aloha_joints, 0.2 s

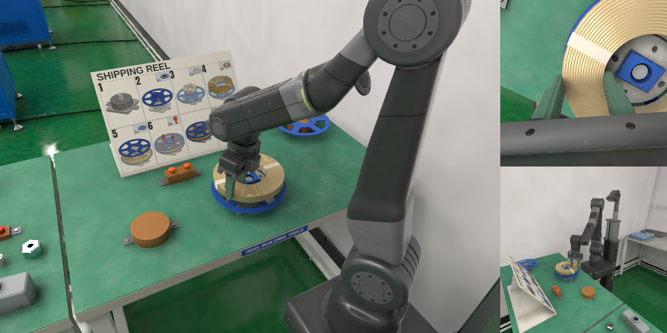R joints -30 15 108 1 49 -4, 409 130 894, 11 8 -99, 54 -84 -1, 44. Torso joints 347. Base. Camera -178 408 1464, 69 -37 -62, -46 -89 2
[-0.521, 0.262, 1.887, 0.021, 0.858, -0.066, 0.40, 0.347, 0.000, 0.000, 0.000]

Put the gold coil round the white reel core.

[-0.532, 0.268, 1.894, -0.010, 0.848, -0.033, 0.31, 0.347, 0.000, 0.000, 0.000]
